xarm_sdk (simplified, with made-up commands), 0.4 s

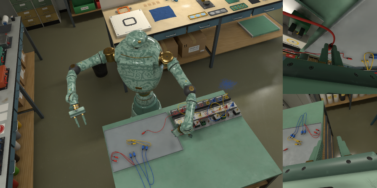R 659 -294 244, 66 48 -58, 58 -81 -1, 40. L 494 353 54, -28 -48 -83, 84 -54 3, 11. Base. Camera 1421 451 1640, -61 -21 -77, -22 97 -9
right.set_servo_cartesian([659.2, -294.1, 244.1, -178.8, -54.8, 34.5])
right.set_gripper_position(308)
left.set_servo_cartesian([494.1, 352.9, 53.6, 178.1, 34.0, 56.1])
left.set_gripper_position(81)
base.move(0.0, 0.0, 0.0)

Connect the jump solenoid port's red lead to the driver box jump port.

right.set_servo_cartesian([658.9, -293.9, 244.3, -178.9, -54.8, 34.5])
left.set_servo_cartesian([497.6, 354.8, 109.1, 159.3, 11.2, 37.0])
left.set_gripper_position(0)
base.move(0.1, 0.0, 0.0)
